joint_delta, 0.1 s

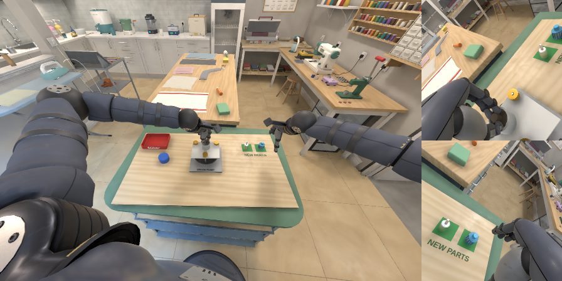R joints 91 24 -105 79 -116 50 -126, 671 -72 168, 0 0 -100, 97 24 0, 96, tips 15 -12 123, 21 106 124, 4 106 125, -13 107 122, -28 104 102. L joints 98 55 -115 113 49 -57 76, 552 231 165, 0 0 -100, -100 -2 0, 10, tips 15 -33 125, 24 -58 126, 6 -58 126, -10 -40 66, -22 -39 59. Torso joints 795. Base. Head 22 46. Camera 125 30 648, 65 26 -72, 38 -93 0

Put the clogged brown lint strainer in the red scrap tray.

L501500501500501499499490t502482493i499507497m500507496r500500497l501499498
